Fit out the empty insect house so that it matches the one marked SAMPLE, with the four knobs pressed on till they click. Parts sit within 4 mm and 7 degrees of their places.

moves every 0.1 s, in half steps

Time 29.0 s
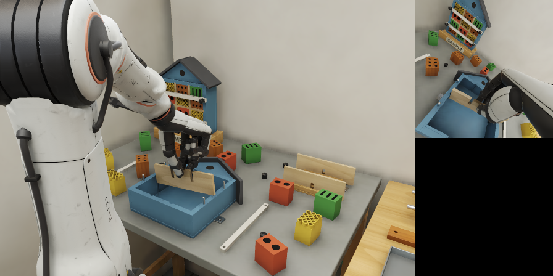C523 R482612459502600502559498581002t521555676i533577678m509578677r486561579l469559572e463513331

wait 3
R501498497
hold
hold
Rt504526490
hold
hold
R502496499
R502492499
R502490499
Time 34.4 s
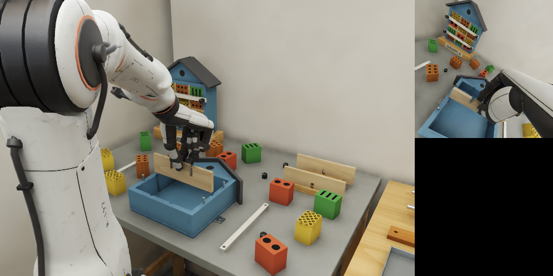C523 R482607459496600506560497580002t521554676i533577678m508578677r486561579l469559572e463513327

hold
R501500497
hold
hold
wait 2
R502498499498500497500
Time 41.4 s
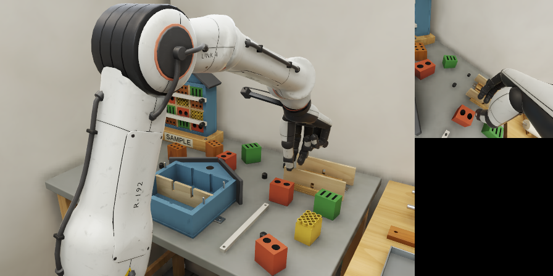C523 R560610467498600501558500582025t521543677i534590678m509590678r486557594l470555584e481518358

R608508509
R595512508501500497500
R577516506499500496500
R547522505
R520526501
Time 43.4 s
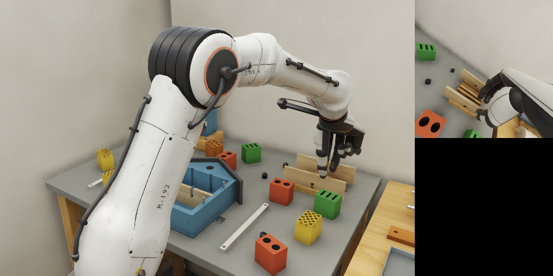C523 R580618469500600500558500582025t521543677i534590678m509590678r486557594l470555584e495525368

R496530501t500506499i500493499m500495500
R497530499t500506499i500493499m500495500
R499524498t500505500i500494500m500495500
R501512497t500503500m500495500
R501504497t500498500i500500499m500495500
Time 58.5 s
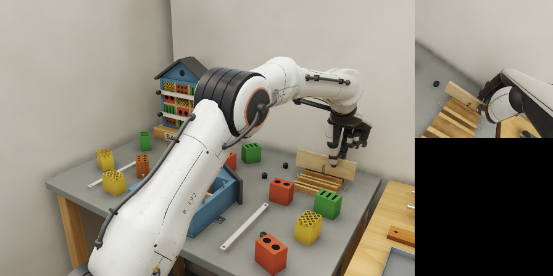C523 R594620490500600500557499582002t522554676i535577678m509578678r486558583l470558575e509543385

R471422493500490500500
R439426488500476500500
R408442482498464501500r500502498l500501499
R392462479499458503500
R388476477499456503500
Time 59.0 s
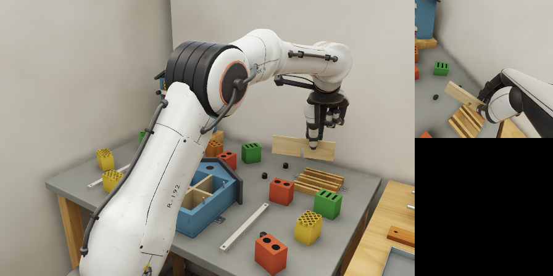C523 R572605486501600501531499595002t522554676i535577678m509578678r486560580l469559572e499531377

R386488478499456503500
R385492479499454503500
R383496477498454504500
R383498477498454504500
R381500477498454504500
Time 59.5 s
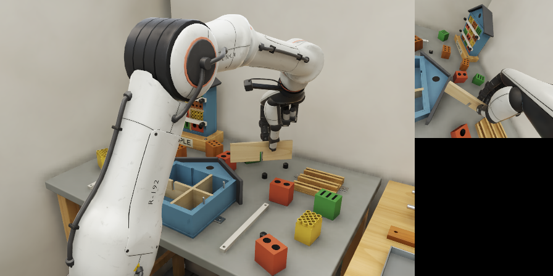C523 R541603481502600501489500599002t522554676i535577678m509578678r486560580l469559572e488522368

R383500477498454504500
R383500477499454506500
R383498477499454506500
R382498476498454504500
R383500477498454504500
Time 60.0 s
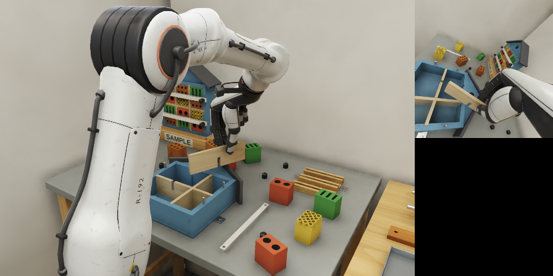C523 R508603476501600501448500585002t522554676i535577678m509578678r486560579l469559572e479518362

R385502476498454504500t504527490r499501500
R385502476498456504500
R397500480498460504500
R414504483497466502500
R441510487498476504500
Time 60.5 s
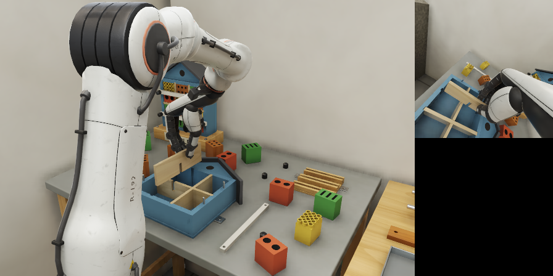C523 R481604471501600500421501561002t522555676i535578678m510578678r485561580l469559572e474517361

R464512490498486504500
R487512495
R498508497
hold
R501500497
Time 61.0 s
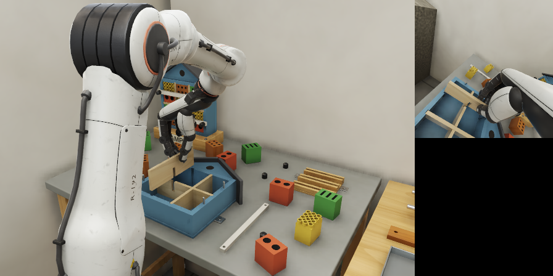C523 R478607470500600500418500558002t522555676i535578678m510578678r485561580l469559572e473517362

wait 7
R503498498
hold
hold
hold
R501498497
R502502496499502503500
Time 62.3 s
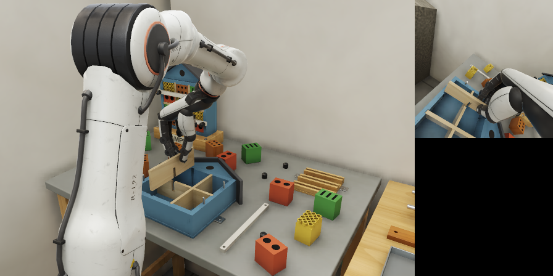C523 R479607470500600500418500558002t522555676i535578678m510578678r485561580l469559572e473518363

R503506498498504504500
R503506498
R501504497t505527489i496485494
R499506496
R501506497
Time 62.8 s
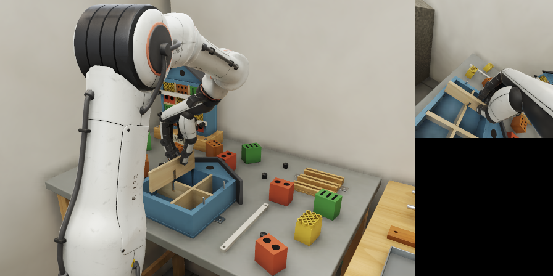C523 R479609470498600498419499559002t522555676i535578678m510578678r485561580l469559572e474518363

R501504497
R502504499
R503502501
R503502501
R502502499503500498500
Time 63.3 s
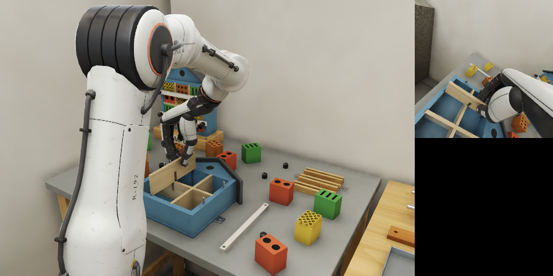C523 R479610471498600499419499559002t522555676i535578678m509578678r485561580l469559572e474518364

R499504496
R498506494505500497500
R498508494
R498508494503500501500
R499508496
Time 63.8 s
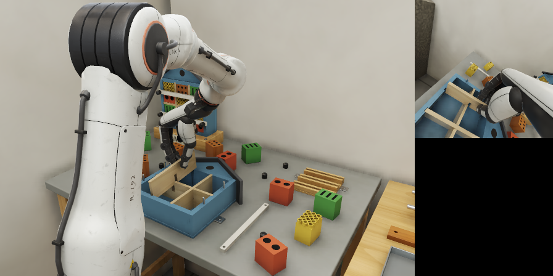C523 R479611470501600502419499559002t523555676i535578678m509578677r485561580l469559572e473517361

R501506497500500500500
hold
hold
hold
R501500497
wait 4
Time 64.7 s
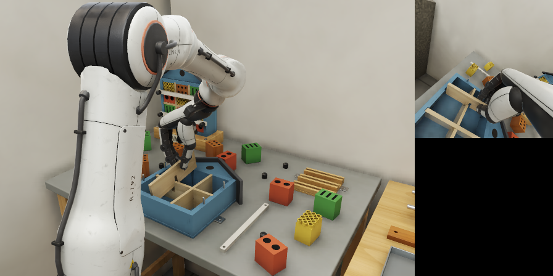C523 R479612470501600503419499559002t523555676i535578678m509578677r485561580l469559572e473517361

R501496497
R501492497
R501488497
R502486499
R502486499
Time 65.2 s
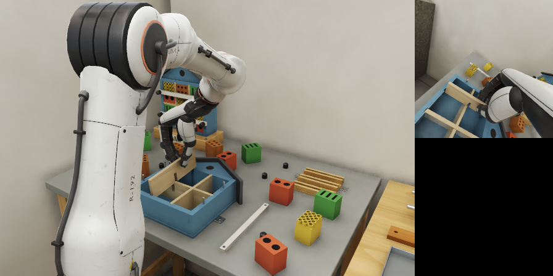C523 R479610470501600503419499559002t523555676i535578678m509578678r485561580l469559572e473517361

R501486497
R501486497
R501486497
R501486497
R499486498
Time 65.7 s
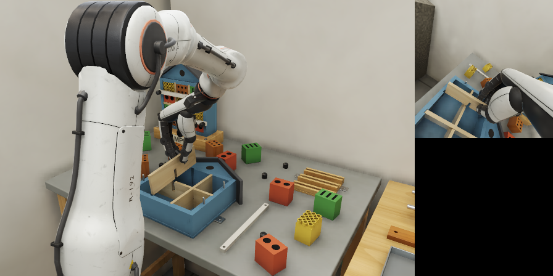C523 R479607470501600503419499559002t523555676i535578678m509578678r485561580l469559572e473517360

R499486498t503526490m498488494
R501486497
R501486497
R501488497
R501490497
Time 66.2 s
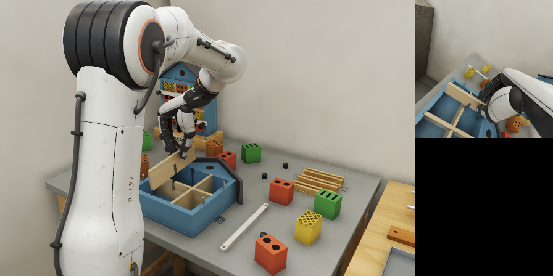C523 R479604470501600503419499559002t522555676i534578678m508578678r485561580l469559572e472517360

hold
hold
hold
R502504499495498503500
R502508499491498508500
R501512502490498509500
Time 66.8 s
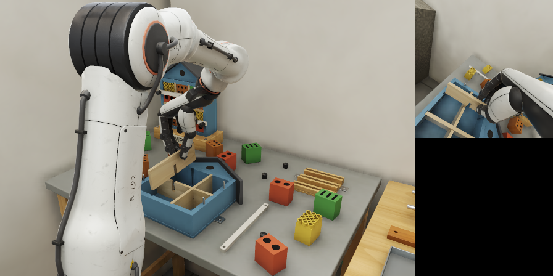C523 R479604470499600500419499558002t522555676i534578678m508578678r485561580l469559572e474518362

R501512502488496508500
R501512502487496509500
R503510501490498509500
R503506501494498506500
R502502499
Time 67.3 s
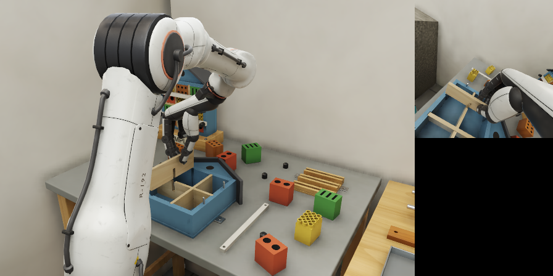C523 R479608471490599490417498556002t522555676i534578678m508578678r485561580l469559572e477521371

hold
hold
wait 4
R499496496
R499494496
hold
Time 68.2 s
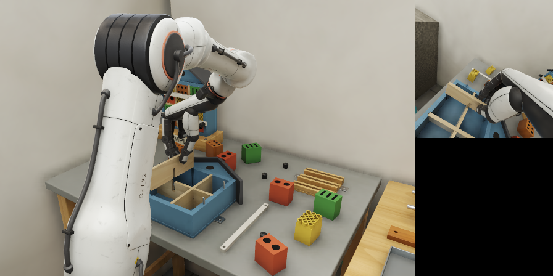C523 R479608471490599490417498556002t522555676i534578678m508578678r485561580l469559572e477521370

hold
hold
R501498497502500499500
R499498496503502498500
R499498496505502497500
R499498496505502497500
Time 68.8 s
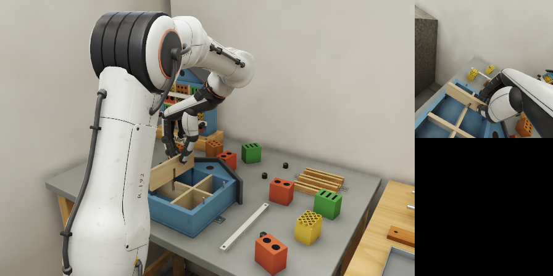C523 R479608471492599492418498557002t522555676i534578678m508578678r485561580l469559572e477520369

R498498494506502498500
R499496496506500498500t502526490i496484494
R499498496
hold
R501500497
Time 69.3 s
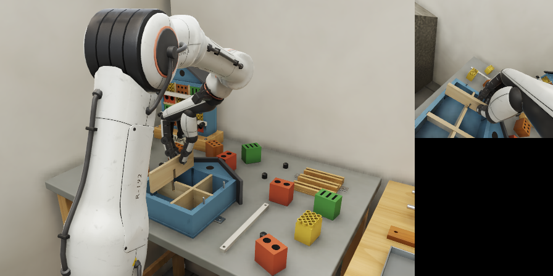C523 R479608470493600495418497557002t522554676i534577678m508578678r485561580l469559572e476519367

hold
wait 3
R502498499497502502500
R502498499493504504500
R502500499492504506500
R501502497
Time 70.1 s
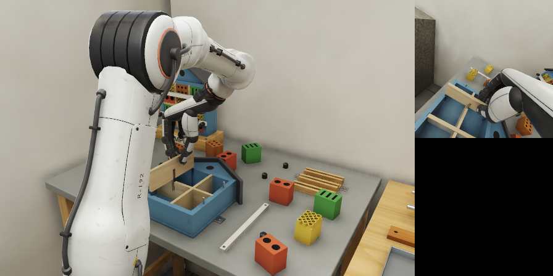C523 R479608470490599491419497559002t522554676i534577678m508578678r485561580l469559572e477520369

R501504497
R499504498
R499506498
R501506497
R503504498
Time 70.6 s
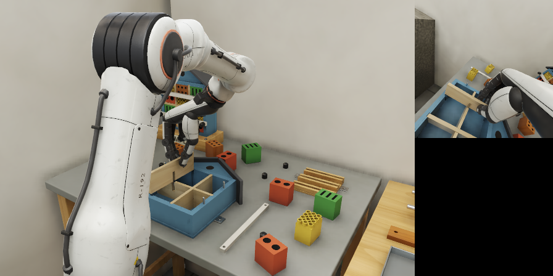C523 R479610471490599491419497559002t522554676i534577678m508578678r485561580l469559572e477521370

R503500501
R503500501502500499500
R501500497503500498500i496484493m500489495
R498500494505500497500
R497502495505500497500
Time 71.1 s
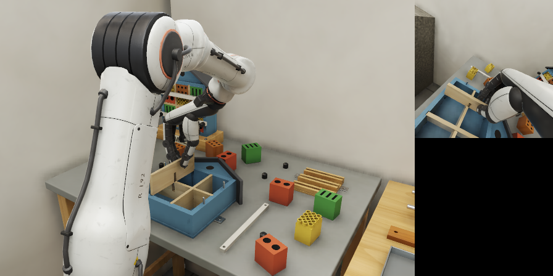C523 R479611471491599493419497559002t522554676i534577678m509578678r485561580l469559572e477520369

R497504495503500498500
R498506494503500498500
R498506494
R498504494
hold
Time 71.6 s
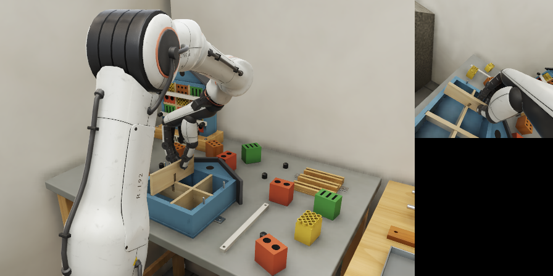C523 R479612471493600495419497559002t521555676i534577678m509578678r485561580l469559572e476520367

hold
hold
R498502494
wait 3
R498498494
R498494494
R498490494
R499488496
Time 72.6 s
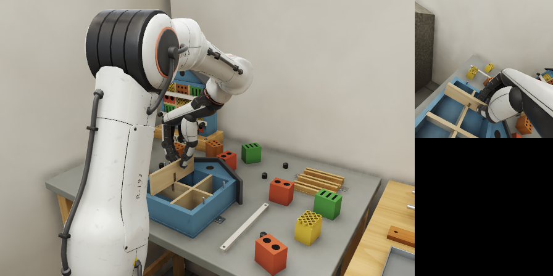C523 R479611471493600495419497559002t521554676i534577678m509578678r485561580l469559572e476520367

R499486496
R501486497
R501486497
R501486497
R501488497t504526490m499487494
